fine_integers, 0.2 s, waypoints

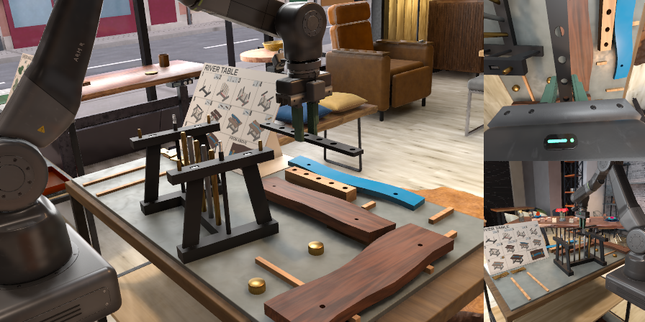R 609 -140 221, 1 0 -100, 100 -5 1, 26. Base. Camera -71 -845 532, 55 76 -35, 79 -61 -8
60869,-14016,22095,22761,21574,51,2556,0,0,0

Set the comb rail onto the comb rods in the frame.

51597,-3107,26095,23131,21303,43,0,3,56,1
